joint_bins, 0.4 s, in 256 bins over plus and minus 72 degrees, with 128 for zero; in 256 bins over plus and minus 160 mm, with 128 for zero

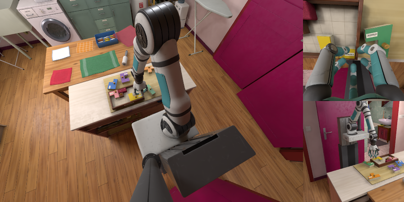R joints -9 28 128 2 24 151, 458 68 100, 0 1 -100, -80 -60 -1, 43, tips 0 -30 147, 28 -9 146, 17 24 147, -17 24 147, -28 -10 147. Torso joints 745. Base. Camera -2 164 869, 40 -17 -90, -40 -92 0

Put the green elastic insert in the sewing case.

149 132 123 126 129 116 70 128 128 128 128 128 128 128 128 128 128 128 128 128 128 128 128 128 128 128
